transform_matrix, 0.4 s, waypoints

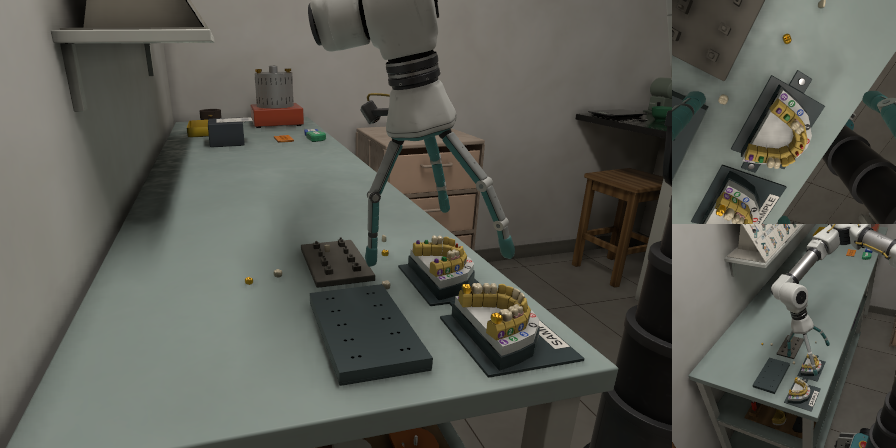R 378 -41 68, -22 -2 -98, -97 -7 22, 175, tips 0 -96 200, 84 48 200, -84 49 199. Base. Camera 606 518 311, -15 -92 -36, -99 16 -1
matrix: 0.072 -0.973 -0.220 0.378 -0.997 -0.070 -0.017 -0.041 0.001 0.220 -0.975 0.068; gripper: 0.175; thumb: 0.000 -0.096 0.200; index: 0.084 0.048 0.200; middle: -0.084 0.049 0.199
base: 0.000 0.000 0.000

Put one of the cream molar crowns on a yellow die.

matrix: 0.094 -0.990 -0.103 0.416 -0.996 -0.094 -0.008 -0.038 -0.002 0.103 -0.995 0.082
